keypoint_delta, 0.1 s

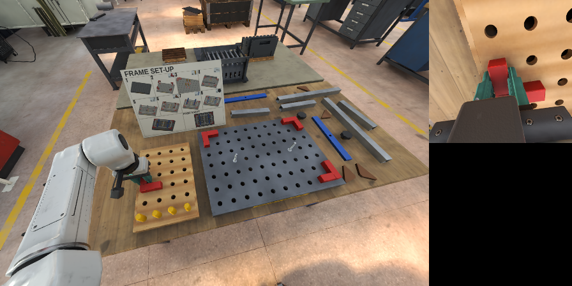R -265 525 197, 0 100 -1, 98 0 21, 25. Base. Head -12 55. Camera 540, 0 82 57, 100 0 0

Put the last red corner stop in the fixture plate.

R501473500511501503488501498 B500500500 E501500
